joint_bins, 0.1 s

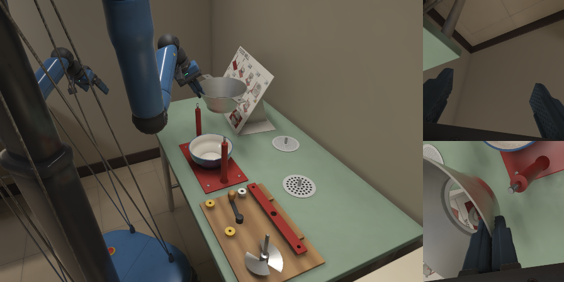R joints -16 -2 121 -29 -108 -26, 444 -218 225, 24 -40 -88, -44 76 -47, 7. L joints 14 -25 131 6 -72 -10, 396 270 186, 56 4 -83, -6 100 0, 94. Torso joints 801. Base. Camera -483 -642 721, 75 31 -58, 37 -93 -2

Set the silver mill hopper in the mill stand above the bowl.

130 114 144 128 126 128 1 128 128 128 128 128 128 255 128 128 128 128
